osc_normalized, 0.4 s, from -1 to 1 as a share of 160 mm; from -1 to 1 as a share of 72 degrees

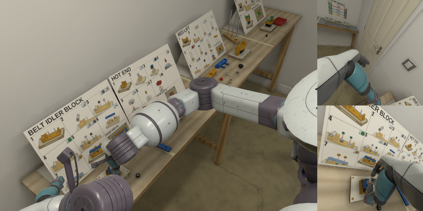R 756 -36 72, 0 0 -100, 74 -68 0, 22, tips 24 28 133, 25 86 135, 9 54 86. L 698 343 424, 66 -44 -61, -42 -89 19, 119, tips 21 14 152, 30 -130 154, 6 -130 154. Base. Camera 294 543 1017, 31 -69 -65, -91 -41 0

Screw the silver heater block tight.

[0.008, -0.003, 0.007, 0.003, 0.002, 0.226, 0.62, 0.006, 0.010, -0.001, 0.000, 0.000, 0.000, 0.000, 0.006, 0.027, 0.000, 0.000, 0.000, 0.000, 0.000, 0.000, -1.00, 0.000, 0.000, 0.000, 0.000, 0.000, 0.000, 0.000, 0.000, 0.000, 0.000, 0.000, 0.000]
